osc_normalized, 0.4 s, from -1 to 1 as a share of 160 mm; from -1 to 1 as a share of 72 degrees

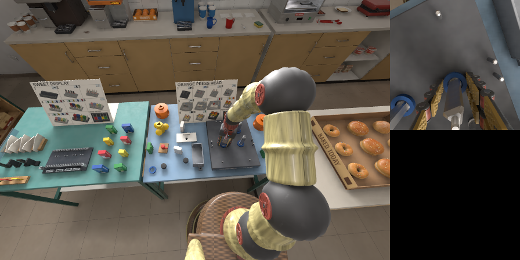R 502 35 66, 0 0 -100, 26 97 0, 43. Base. Camera 45 196 930, 53 3 -84, 6 -100 0

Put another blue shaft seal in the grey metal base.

[0.004, -0.001, 0.004, 0.000, 0.000, 0.000, 0.10, 0.000, 0.000, 0.000]
